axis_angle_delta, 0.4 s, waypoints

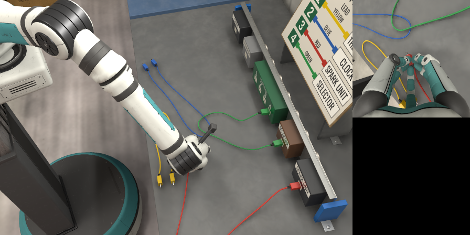R 479 -397 39, 32 47 -82, -46 -68 -57, 12, tips 0 -13 146, 12 -4 147, 9 11 146, -10 11 147, -12 -4 147. Base. Camera 231 -938 1016, 21 56 -80, 90 -43 -7

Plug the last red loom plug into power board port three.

position: 0.0 0.0 1.9; rotation: 0.86 0.45 0.23 0.1; gripper: 0.0; thumb: 0.0 0.9 -0.5; index: -1.3 0.4 -0.8; middle: -0.9 -1.0 -0.7; ring: 0.9 -1.0 -0.7; little: 1.3 0.4 -0.8
base: 0.0 0.0 0.0
